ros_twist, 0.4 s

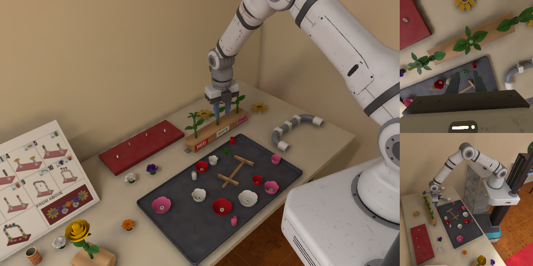R 659 124 868, 1 0 -100, 4 -100 0, 30. Base. Camera -202 500 1553, 73 -24 -63, -36 -93 -6

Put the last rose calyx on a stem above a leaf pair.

twist: {linear: {x: -0.105, y: 0.016, z: -0.185}, angular: {x: 0.00, y: -0.01, z: -0.59}}
gripper: {position: 0.030}
cmd_vel: {linear: {x: 0.000, y: 0.000}, angular: {z: 0.000}}
